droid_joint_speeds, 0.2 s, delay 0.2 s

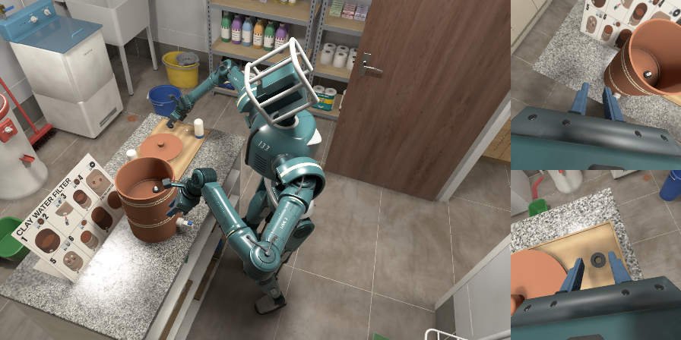R joints 65 86 -111 74 -121 17 63, 378 -699 849, 45 -37 -82, -65 -76 -1, 45. L joints 94 51 -78 125 -108 80 55, 464 137 1152, 54 -20 -82, -35 -94 0, 26. Torso joints 471. Base. Camera 460 878 2116, -24 -64 -73, -95 30 5

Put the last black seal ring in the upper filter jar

[-0.10, -0.16, -0.04, -0.22, 0.11, -0.13, -0.02, 0.59, 0.00, 0.00, 0.00, 0.00, 0.00, 0.00, 0.00, 0.76, 0.000, 0.000, 0.000, 0.00]
